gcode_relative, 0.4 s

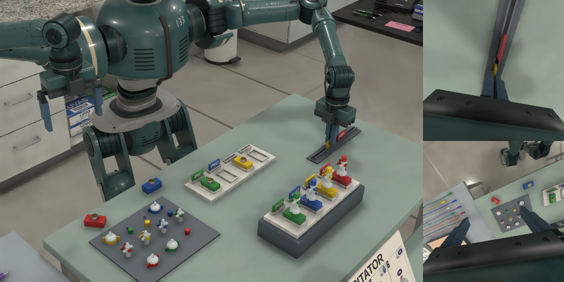R 320 -358 289, 0 0 -100, 0 100 0, 110. L 460 372 34, 0 0 -100, 98 20 0, 4. Base. Camera 1382 -754 946, -67 50 -55, 59 81 1

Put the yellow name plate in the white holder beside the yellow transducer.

T2 G91 G1 X-13.9 Y-38.2 Z30.9 A0.0 B0.0 C0.0 S0.0
